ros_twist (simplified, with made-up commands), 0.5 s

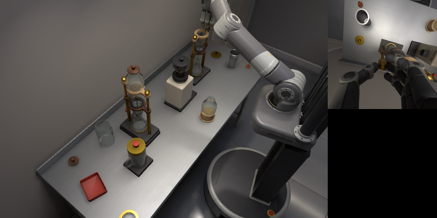R 572 -431 1155, 0 0 -100, 3 100 0, 20, tips 0 -22 176, 30 16 177, 0 22 179, -30 16 177. Base. Camera 238 1011 2064, 26 -59 -77, -91 -41 1

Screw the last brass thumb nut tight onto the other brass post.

twist: {linear: {x: -0.001, y: 0.002, z: 0.004}, angular: {x: 0.00, y: 0.00, z: 0.00}}
gripper: {position: 0.025}
thumb: {thumb_x: 0.000, thumb_y: -0.017, thumb_z: 0.004}
index: {index_x: 0.000, index_y: 0.009, index_z: 0.000}
middle: {middle_x: 0.000, middle_y: 0.023, middle_z: 0.006}
ring: {ring_x: 0.000, ring_y: 0.008, ring_z: 0.000}
cmd_vel: {linear: {x: 0.000, y: 0.000}, angular: {z: 0.000}}
